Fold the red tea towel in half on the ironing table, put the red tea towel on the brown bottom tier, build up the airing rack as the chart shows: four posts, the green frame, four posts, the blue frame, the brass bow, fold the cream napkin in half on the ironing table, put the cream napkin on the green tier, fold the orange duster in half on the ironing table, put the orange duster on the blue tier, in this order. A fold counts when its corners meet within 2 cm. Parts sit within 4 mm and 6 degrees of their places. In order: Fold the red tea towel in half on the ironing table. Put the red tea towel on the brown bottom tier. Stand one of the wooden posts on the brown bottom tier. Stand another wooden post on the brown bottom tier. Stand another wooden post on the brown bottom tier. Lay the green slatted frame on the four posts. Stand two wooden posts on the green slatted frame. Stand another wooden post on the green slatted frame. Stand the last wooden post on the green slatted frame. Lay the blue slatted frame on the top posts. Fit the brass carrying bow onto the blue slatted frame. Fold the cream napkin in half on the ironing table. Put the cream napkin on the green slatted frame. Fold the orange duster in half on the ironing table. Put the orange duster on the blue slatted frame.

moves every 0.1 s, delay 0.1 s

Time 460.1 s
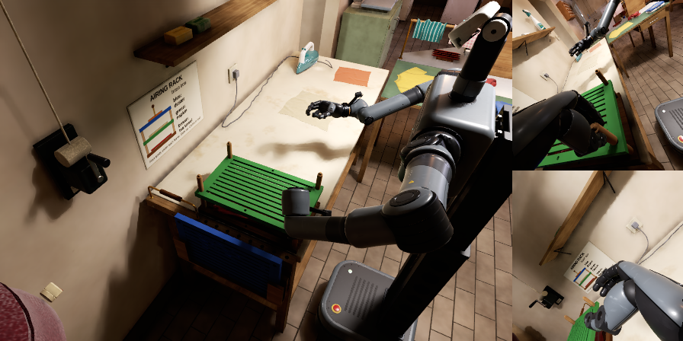C543 R564692540430500428428500570040t517518623i526575624m506575625r487540566e695660547 L535709418502600503483503401011t516466623i525439625m506440624r486457556e567610335

L500502500
L500502500
L500502500
L500502500
L500502500
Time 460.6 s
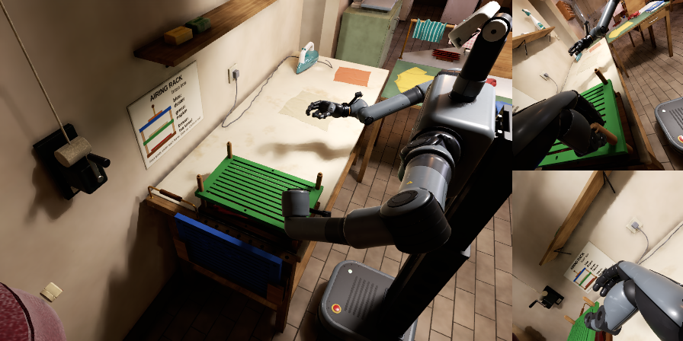C543 R564692540430500428428500570040t517518623i526575624m506575625r487540566e695660547 L535710418502600503484503401011t516466623i525439625m506440624r486457556e566611335

L500502500
L500502500
L500502500
L500502500
L500502499
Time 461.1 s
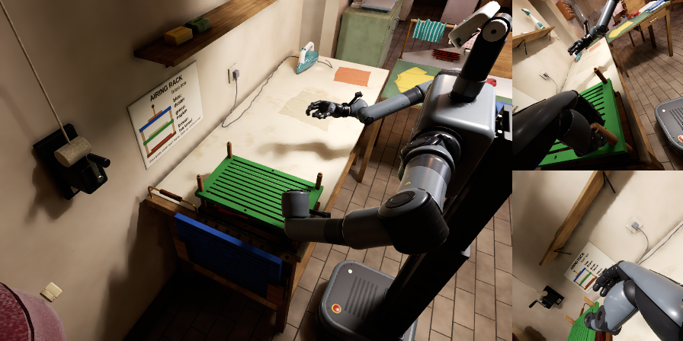C543 R564692540430500428428500570040t517518623i526575624m506575625r487540566e695660547 L535711418502600503484503401011t516466623i525439625m506440624r486457556e566612335

L501502499
L501503500t504477490i499515494m500512494
L500500500t504475490i499516494
hold
hold
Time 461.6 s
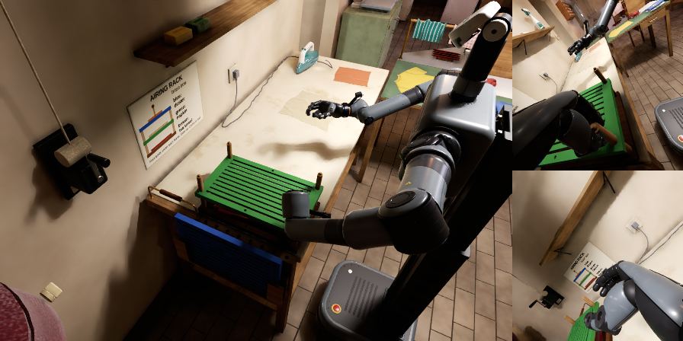C543 R564692540430500428428499570040t517518623i526575624m506575625r487540566e695660547 L535711418502600503484503401010t517466623i525439624m506440624r486457556e565612335

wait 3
Lt503481493i499512496m500509496
Lt501493498i500504499m500503499
Lt500501500i500499500m500499500
Lt500501500i500499500
Lt500501500i500498500m500498500
Lt500502500i500498500m500498500
Lt500505500i501495500m500494500r500501502
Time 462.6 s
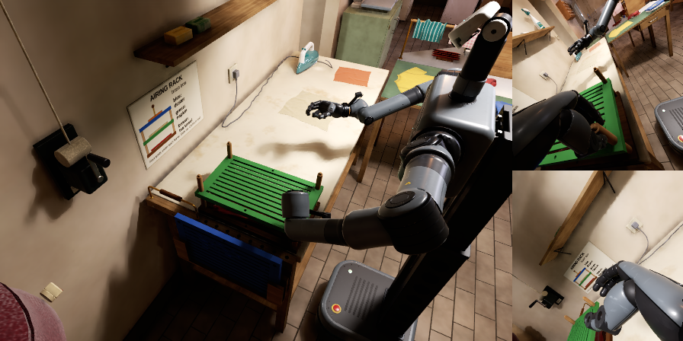C543 R564692540430500428428500570040t517518623i526575624m506575625r487540566e695660547 L535711418502600503484503401015t517469623i525437625m506438624r486457556e565612335

Lt500506500i501495500m500493500r500501505
Lt500504500i500497500m500495500r500501505
Lm500498500r500501505
Lr500501505
Lr500501504
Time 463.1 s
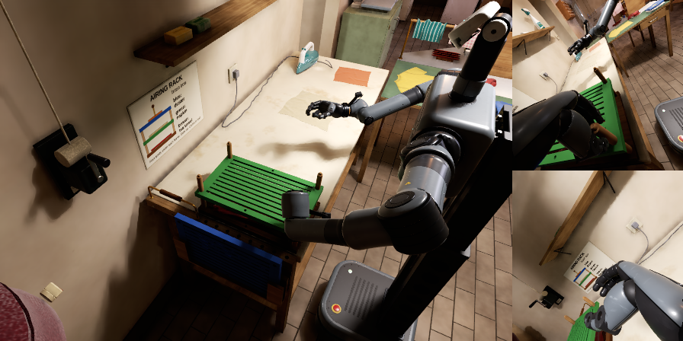C543 R564692540430500428428500570040t517518623i526575624m506575625r487540566e695660547 L535711418502600503484503401026t517474623i525432625m506432624r487458562e565612335

Lr500501503
Lr500501502
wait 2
L500494500
L500488500
L500481500
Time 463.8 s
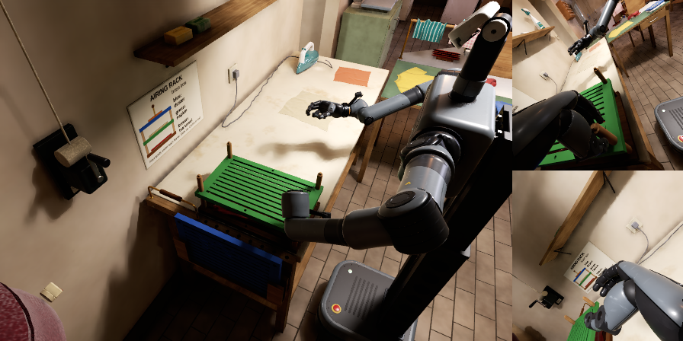C543 R564692540430500428428500570040t517518623i526575624m506575625r487540566e695660547 L535710418502600503484503401026t517474623i525432625m506432624r487460566e567611335

L500477500
L498476499
L495477497
L490480495499500500500
L486483493499501500500
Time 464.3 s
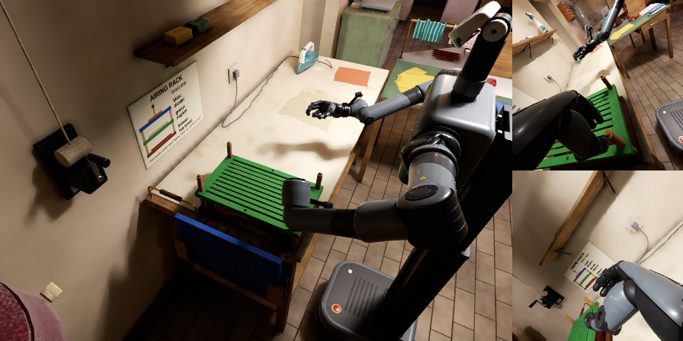C543 R564692540430500428428499570040t517518623i526575624m506575625r487540566e695660547 L533697417502600503484503401026t517474623i525432625m506432624r487460566e572606334

L483488490499502500500
L480492489499502501500
L481496490499501501500
L484498491499501501500
L488499493
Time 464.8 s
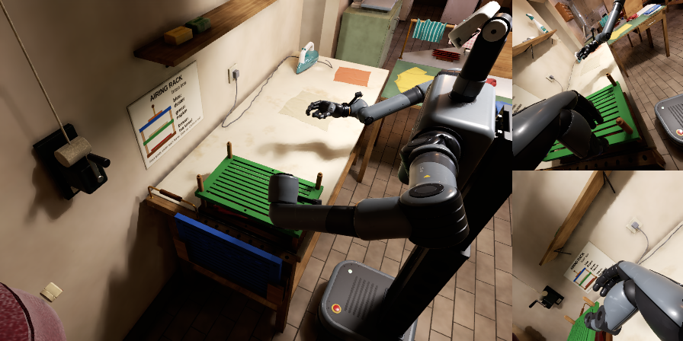C543 R564692540430500428428499570040t517518623i526575624m506575625r487540566e695660547 L524693412501600501481501402026t517474623i525432625m506432624r487460566e571606334

L492499495
hold
L499500499
hold
hold
hold
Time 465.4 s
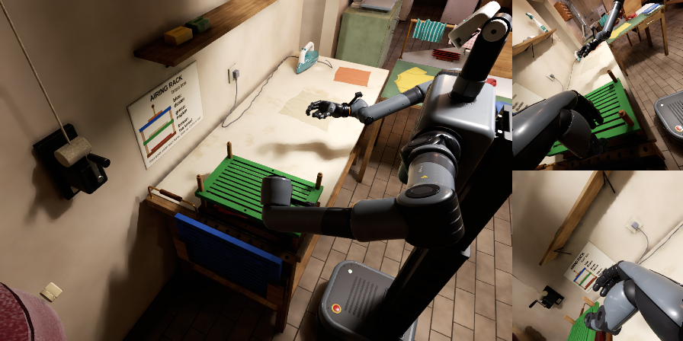C543 R564692540430500428428500570040t517518623i526575624m506575625r487540566e695660547 L520692410500600501480501402026t517474623i525432625m506432624r487460566e570606335

Lt500504501i501494501m500498501r500500501
Lt500516502i502482502m500488502r500502513
Lt500527501i503473501m500476502r500489538
Lt501530499i503469498m500472501r497454553
Lt501524497m500473498r495436540
Lt500514497i501489497m500483498r495444516
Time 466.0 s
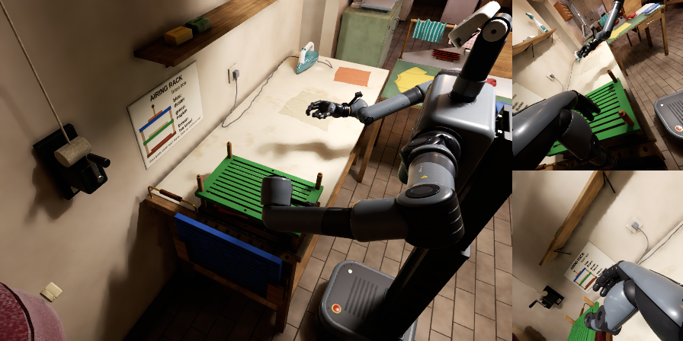C543 R564692540430500428428499570040t517518623i526575624m506575625r487540566e695660547 L520692410500600500480501402084t517503624i528401625m506406627r486437616e570606335

Lr498475501
Lr499489498
Li500499500
Rt500497501i500505502m500502501r500500501
Rt499487501i501514502m500510501r500498513
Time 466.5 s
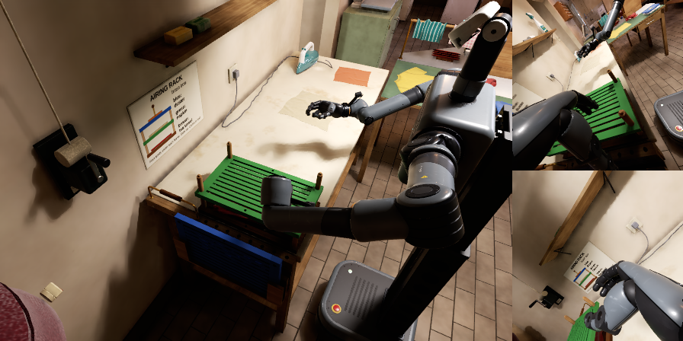C543 R564692540430500428428500570040t517518623i526575624m506575625r487540566e695660547 L520692410500600501480501402096t517512622i529394623m506393625r482394621e570606335

Rt500477500i502524500m500520501r500511538
Rt500473498i502524498m500522501r497546553
Ri501515498m500522499r495564540
Ri501508498r495555516
Rt500497499m500508498r498524501
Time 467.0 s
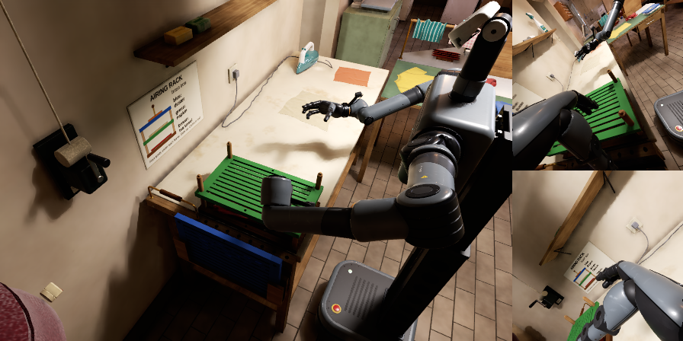C543 R564692540430500428428500570096t517489623i529604624m506602626r484588623e695660547 L520692410500600501480501402096t517513622i529394623m506393625r482393621e570606335

Rm500503499r499511498
hold
Rt500499500 L498499502500500501500
L493498505502500503500
L485497508504500506500
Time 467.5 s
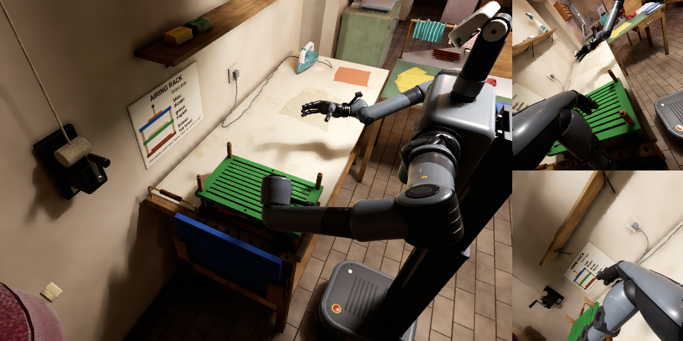C543 R564692540430500428428499570096t517487622i529606624m506607624r482607621e695660547 L520692411499600501480501402096t517513622i529394623m506393625r482393621e570606335

L478495512507500509500
L470492516509499512500
L462490517509498515500
L454487517509496519500
L447484516509494522500
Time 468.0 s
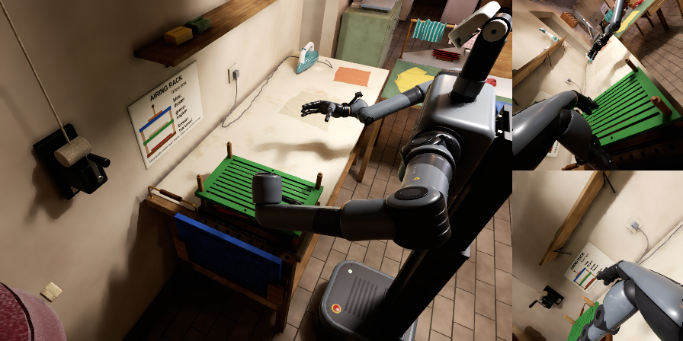C543 R564692540430500428428500570096t517487622i529606624m506607624r482607621e695660547 L500687420474595517482512402096t517513622i529394623m506393625r482393621e565610336

L441483512508492523500
L437483506505490524500
L434484498502487525500
L433486490498484524500
L435491479494482521500
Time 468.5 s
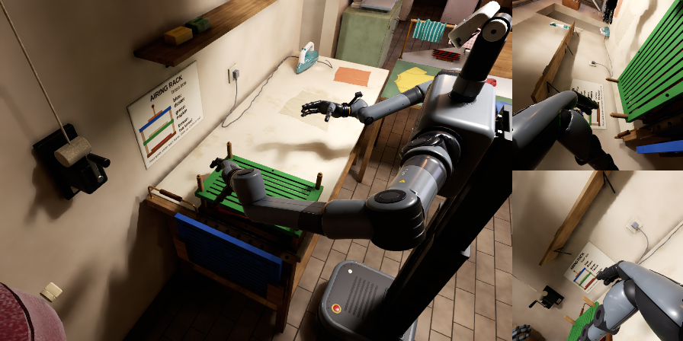C543 R564692540430500428428500570096t517487622i529606624m506607624r482607621e695660547 L468678423437576516494515401096t517513622i529394623m506393625r482393621e560614339

L440498470489481517500
L449507462485480511500e486515509
L460515458482480505500e488518508
L475532452477481496500e487523509
L488538455476485490500e487522511
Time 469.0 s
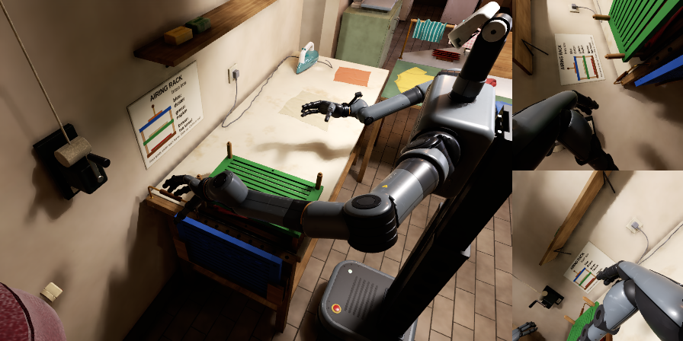C543 R564692540430500428428500570096t517487622i529606624m506607624r482607621e695660547 L439682403424560473527492404096t517513622i529394623m506393625r482393621e552623343

L503545459477490483500e489521510
L516547466479494477500e491523510
L526546476482499472500e490521512
L530541488488504470500e490520514
L530531500495507469500e490521516
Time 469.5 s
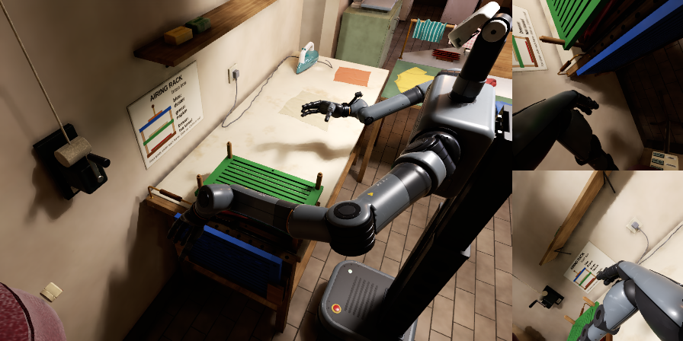C543 R564692540430500428428500570096t517487622i529606624m506607624r482607621e695660547 L446706384453566442523446419096t517513622i529394623m506393625r482393621e546634349

L527521512503509470500e489522519
L524512525511511472500e487519522
L522505533518512474500e489517523
L521499538522513477500e491517523
L521497538523514481500e491515522
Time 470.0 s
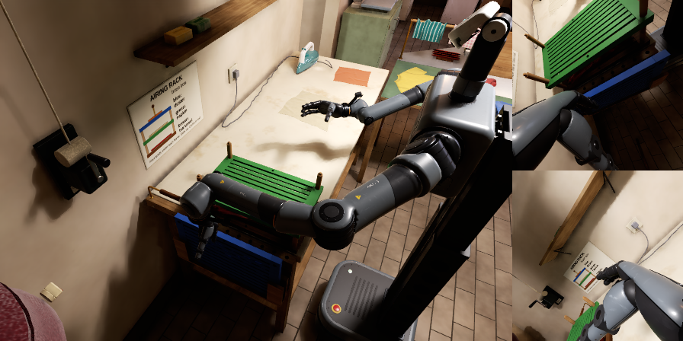C543 R564692540430500428428500570096t517487622i529606624m506607624r482607621e695660547 L462715398485593467473464411096t517513622i529394623m506393625r482393621e540647362

L520495535523514485500e494512518
L518494531521512488500
L514493525518510491500
L510494519515507493500
L507496512510505496500
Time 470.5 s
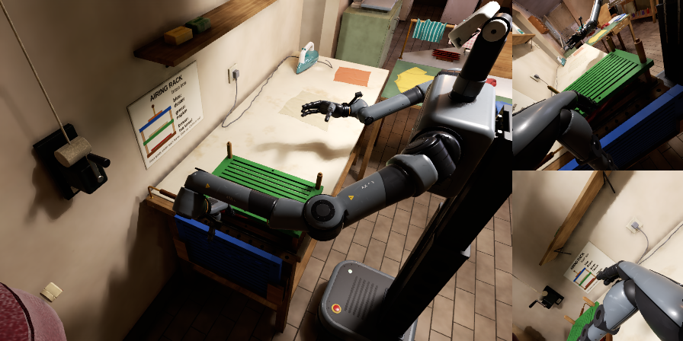C543 R564692540430500428428500570096t517487622i529606624m506607624r482607621e695660547 L471712414503600503450504414096t517513622i529394623m506393625r482393621e538651370

L504498506505502498500
hold
hold
L500503500t500498501i500502501m500502500r500503500
L500506500t500493502i499507502m500507500r501508500
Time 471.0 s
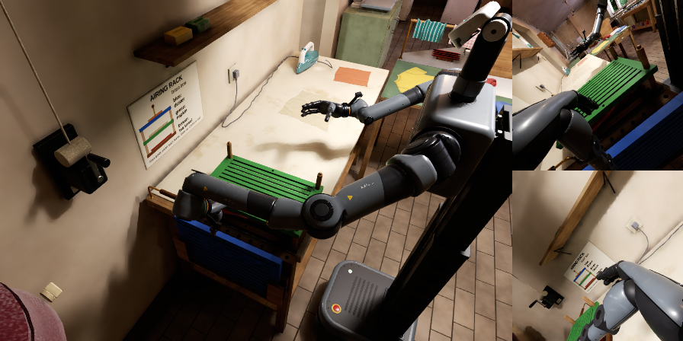C543 R564692540430500428428499570096t517487622i529606624m506607624r482607621e695660547 L472712416504600508449509415096t517513622i529394623m506393625r482393621e537652370

L501509501t500489501i499511501m500511499r501512500
L501511501t500489501i499512501m500511500r501512500
L501512500t500488500i499510499m500512500r501512500
L500511500t500489500i499510500m500513501r501512500
L500511500499501500500t500489500i499510500m500512500r501512500
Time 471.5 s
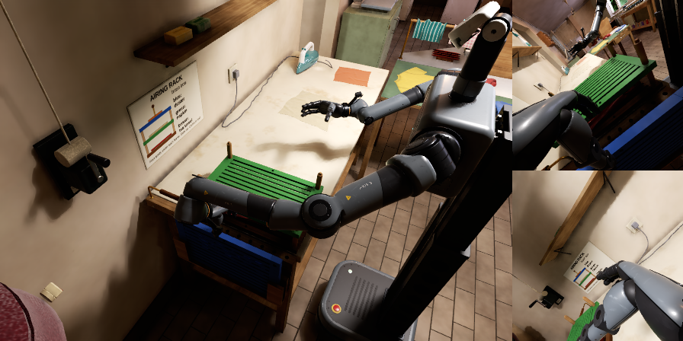C543 R564692540430500428428500570096t517487622i529606624m506607624r482607621e695660547 L473717416505600508449509415072t517497624i528410625m506409625r484410621e538654372

L501512501t500488500i499511500m500512500r501510500
L501512501500500500500t500493500i500503500m500501500r500504500
L501512500t500501500i500501500m500502500r500501500
L501511501t500498500i500503500m500502500r500502500
L501511500t500493499i500506499m500505499r500502500
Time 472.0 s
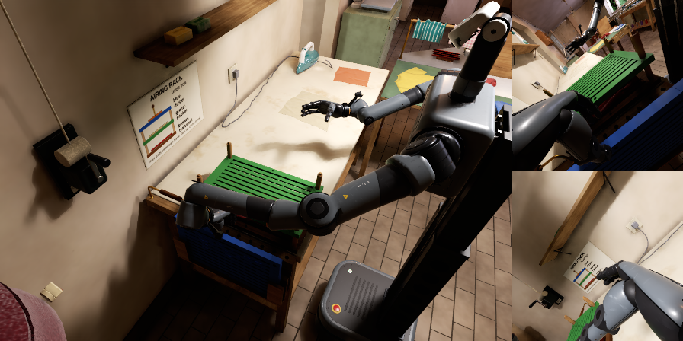C543 R564692540430500428428500570096t517487622i529606624m506607624r482607621e695660547 L473724417505600507448509415052t517487624i527419625m506420625r485421621e537656376

L500510500t500499500i500502500m500502500
L500509501t500496500i500503500m500502500
L500507501t500501500i500499500m500500501
L500505500m500501500
Lt500501500i500499500m500499500
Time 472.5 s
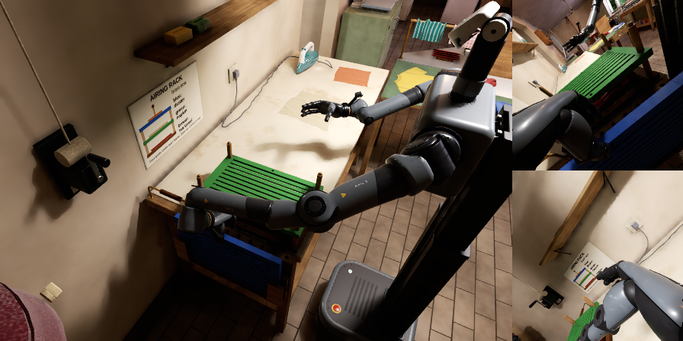C543 R564692540430500428428500570096t517487622i529606624m506607624r482607621e695660547 L473729417505600507448509415044t517483624i526423625m506423625r485422621e537658379

Lt500501500
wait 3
L500501500m500501500
L501502500500501500500
L501503500
L500504500500501500500
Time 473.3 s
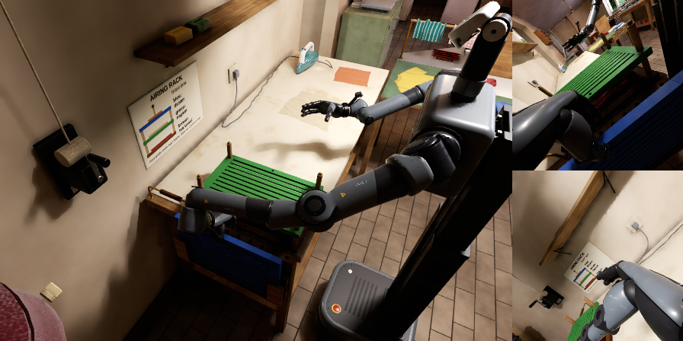C543 R564692540430500428428499570096t517487622i529606624m506607624r482607621e695660547 L473730417505600507447509415045t517484624i526422625m506423625r485422621e537658380

L500505500500502500500
L500505500
L501505501500501500500
L501505500500502500500
L500504500
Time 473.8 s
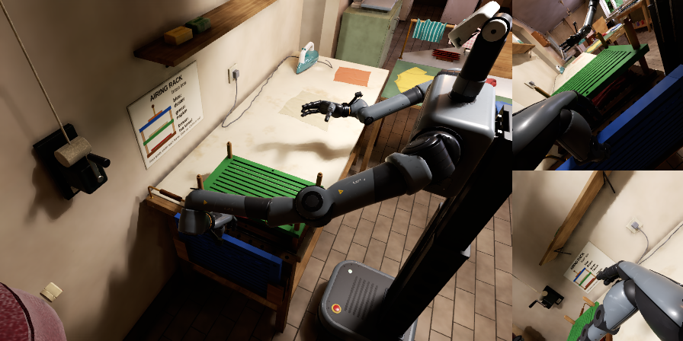C543 R564692540430500428428500570096t517487622i529606624m506607624r482607621e695660547 L473732417505600507445509417045t517484624i526422625m506423625r485422621e536658385

L500504500500501500500
L500505500
L500506500
L499504500e498496519
L501504500499501500500e498498518
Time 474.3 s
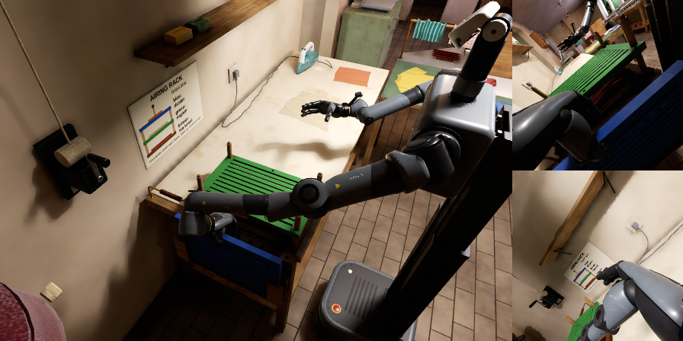C543 R564692540430500428428500570096t517487622i529606624m506607624r482607621e695660547 L473735417505600507444509418045t517484624i526422625m506423625r485422621e535657390

L502504500e500500511
hold
hold
hold
Lt500495500i500505500m500506500r500505500
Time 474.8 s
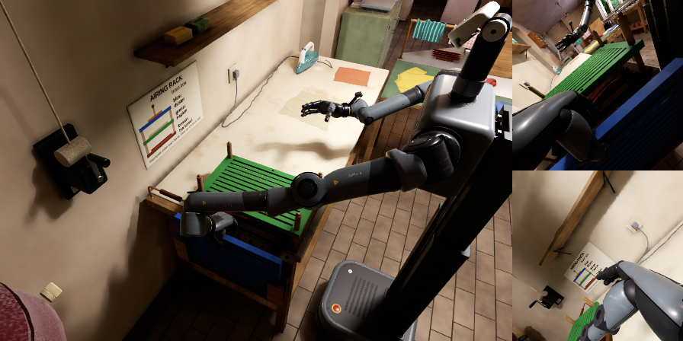C543 R564692540430500428428500570096t517487622i529606624m506607624r482607621e695660547 L474736417505600507443508418045t517484624i526422625m506423625r485422621e534657395

hold
Li500505500m500506500r500505500
Lt500496500i500505500m500506500r500505500
Lt500496500i500505500m500506500r500505500
Li500505500m500506500r500505500
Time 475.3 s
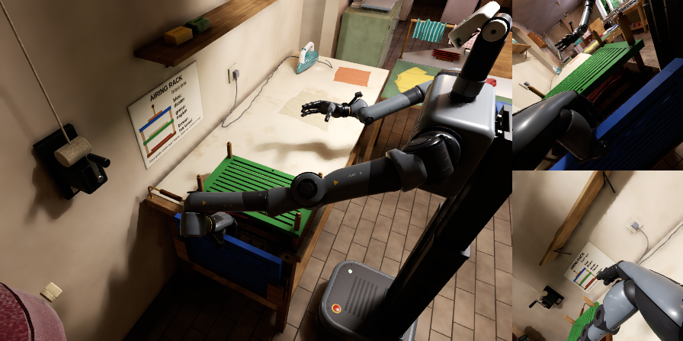C543 R564692540430500428428500570096t517487622i529606624m506607624r482607621e695660547 L474736417505600506443508418032t517478624i526429625m506431625r485429621e534657395

Lt500496500i500505500m500506500r500505500
Lt500496500i500505500m500506500r500505500
Lt500496500i500505500m500506500r500505500
Lt500496500i500505500m500506500r500505500
Lt500501500i499505500m500501499r500505500
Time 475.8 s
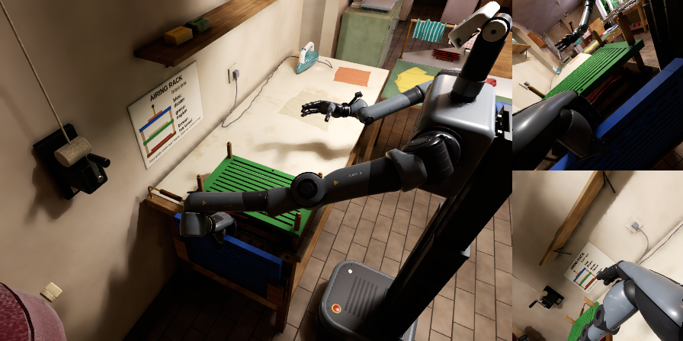C543 R564692540430500428428500570096t517487622i529606624m506607624r482607621e695660547 L474736417505600506443508418020t517474624i525436625m506439625r486436621e534657395

Lt500493498i500503499m500503498r501507500
Lt501482495i499507497m500505497
Lt503472491i499512495m500508497
Lt503471489i499514494m500509496r500505498
Li499515494r500506498
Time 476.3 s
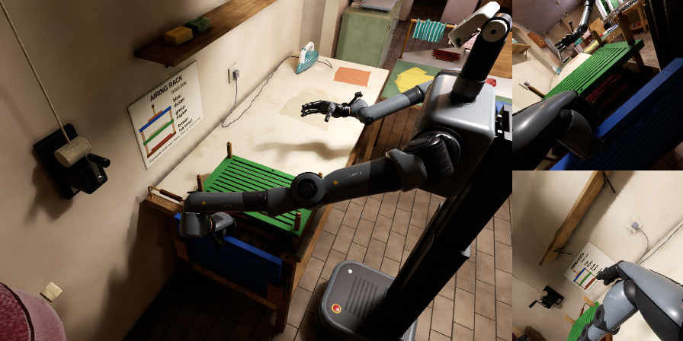C543 R564692540430500428428500570096t517487622i529606624m506607624r482607621e695660547 L474736417505600506443508418016t517472623i525439624m506440625r486442622e534657395

Lt503472490m500510496
Li499515495
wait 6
L500499500e502503495
L500496500e504508485
L500494500e505508482
L499493500501499500500m500509496r500506497e504504486
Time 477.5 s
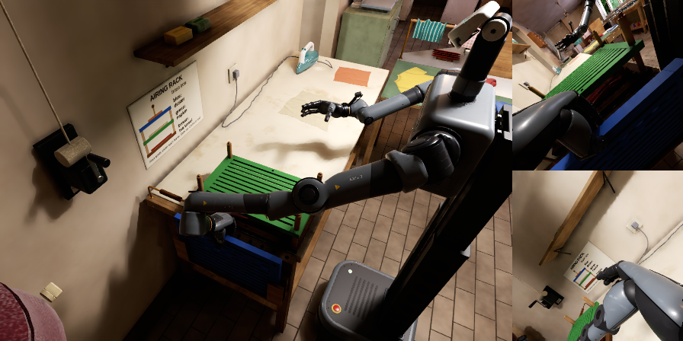C543 R563692540430500428428500570096t517487622i529606624m506607624r482607621e695660547 L473736417505600506443508418016t517472623i525439625m506440625r486442622e535659392

L499492500e502502490
L500492501e502501493
L500493500
L500496500
hold
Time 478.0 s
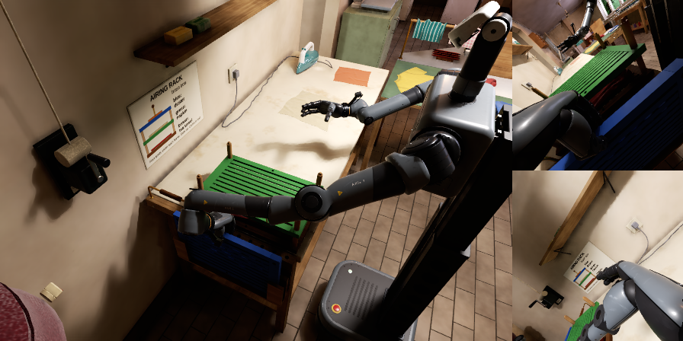C543 R564692540430500428428500570096t517487622i529606624m506607624r482607621e695660547 L473733417505600507444509418016t517472623i525439625m506440625r486442621e536660387

hold
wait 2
R501502500 L500500500e500502499
R501506500e500507500 L500505500e500507498
R501510500e500511500 L500509500e500511498
R500509500e500509500 L500508500e500509500
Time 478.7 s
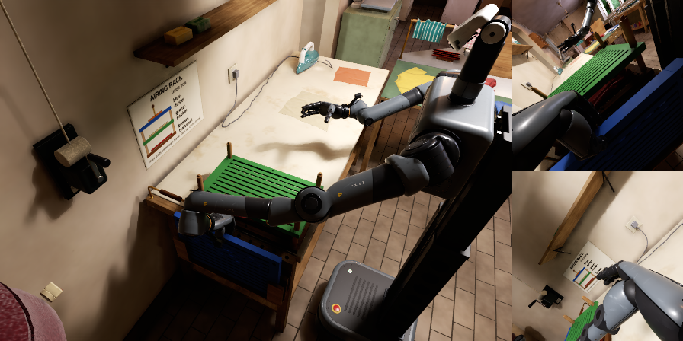C543 R564695540430500428428500570096t517487622i529606624m506607624r482607621e695663547 L473735417505600507444509418016t517472623i525439625m506440625r486442621e536663387

hold
hold
hold
hold
L500500500t502482495i499509497m500505498r500504499
Lt500497500i500502500m500501500r500501500
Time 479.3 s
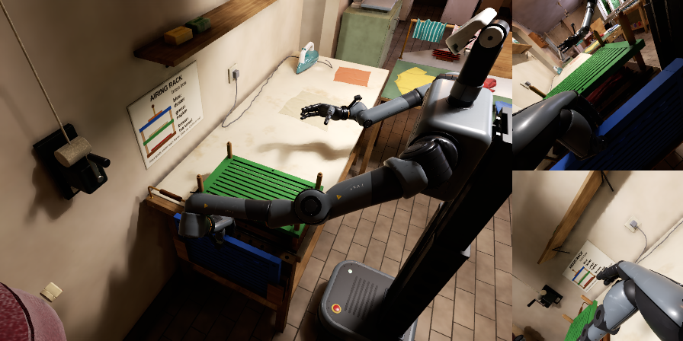C543 R563696540430500428428500570096t517487622i529606624m506607624r482607621e695664547 L473736417505600507444509418016t517472623i525439625m506440625r486442621e536664388

Lt500501500i500499500m500499500r500499500
Lt500501500i500498500m500498500r500498500
Lt500501500i500498500m500498500r500498500
Lt500502500i500498500m500497500r500497500
Lt500506500i501493500m500491500r499492499
Lt500505500
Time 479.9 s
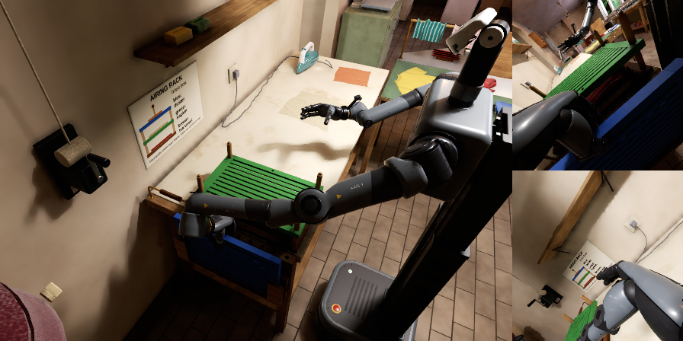C543 R564696540430500428428500570096t517487622i529606624m506607624r482607621e695664547 L473736417505600507444509418022t517475624i525436625m506438625r486439622e536664388

Lt500501500r499491500
hold
hold
Lr500499500
hold
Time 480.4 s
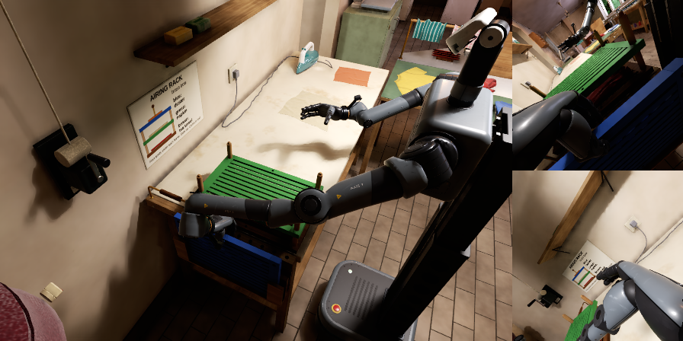C543 R564696540430500428428500570096t517487622i529606624m506607624r482607621e695664547 L473736417505600507444509418032t517478624i526429625m506429625r485429621e536664388

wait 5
L500501500
R500504500e500505500 L500505500e501506498
R500509500e500509500 L500508500e501511496
R500508500e500508500 L500507499e501509498
L500503500e500503500
hold
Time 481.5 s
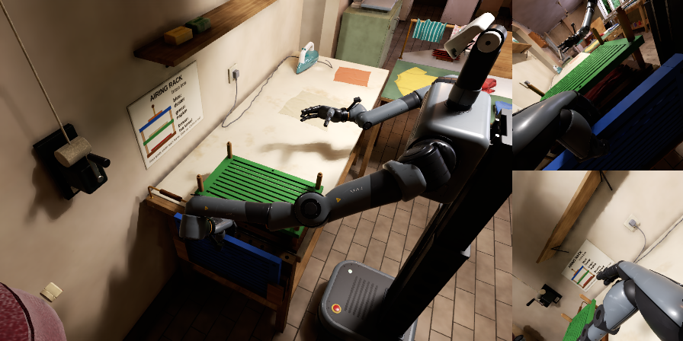C543 R563699540430500428428500570096t517487622i529606624m506607624r482607621e695667547 L473739417505600507444509418032t517478624i526429625m506429625r485429621e536667387

hold
Lt500497500i500502500m500503500r500502500
Lt500494500i499506500m500506500r500506500
Lm500506500
Lt500495500i499506500m500507500r501506500
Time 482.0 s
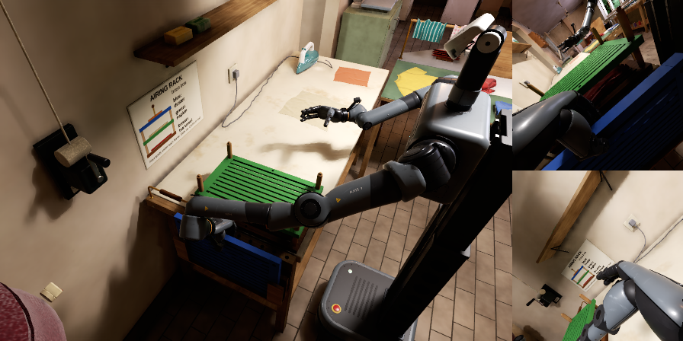C543 R564699540430500428428500570096t517487622i529606624m506607624r482607621e695667547 L473739417505600507444509418023t517473624i525434625m506434625r486433621e536667387

Lt500495500i499506500m500507500r501506500
Lt500500499i500501500m500507500r501506500
Lt500496499i500503499m500502499r501507500
Lt501484495i499508497m500503497
Lt503473491i499513495m500505496
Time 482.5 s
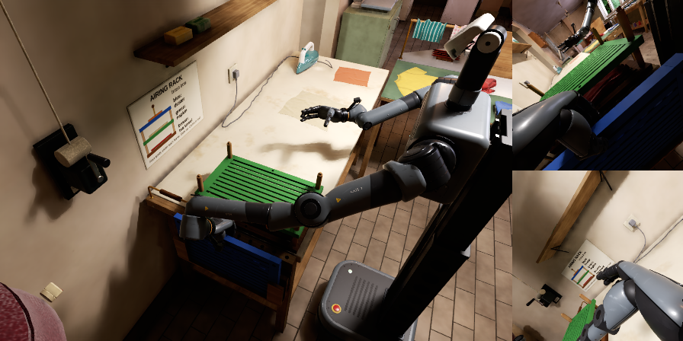C543 R564699540430500428428499570096t517487622i529606624m506607624r482607621e695667547 L473739417505600507444509418019t517474624i525437625m506439626r486441622e536667387

Lt503469488i499515494m500507496r500506498
Lt503471490m500508497r501507497
hold
Li499515495
Lt503472489
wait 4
L500499500
L500497500
L500495500
L500493500
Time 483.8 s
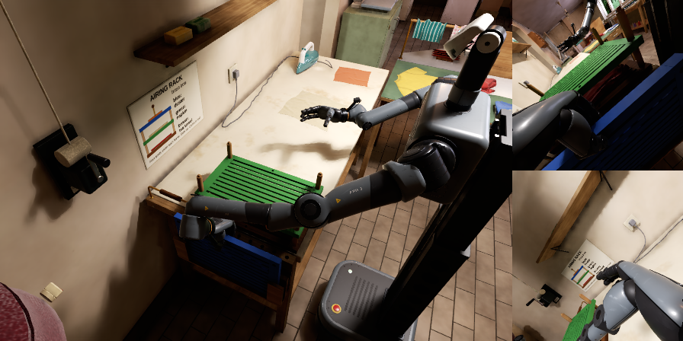C543 R563699540430500428428500570096t517487622i529606624m506607624r482607621e695667547 L473739417505600507444509418016t517471623i525437625m506439625r486441622e536667387

L500493500
L500493500
L500492501
L500493501
L501494500501500500500
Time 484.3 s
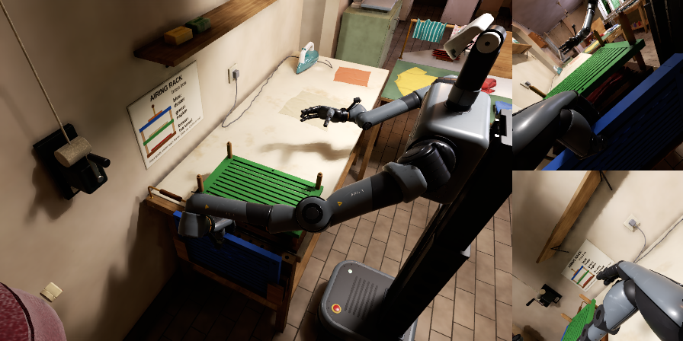C543 R563699540430500428428500570096t517487622i529606624m506607624r482607621e695667547 L473736417505600507444509418016t517471623i525437625m506439625r486441622e537667384

L501494500
L500493500
L500493500
L500494500
hold
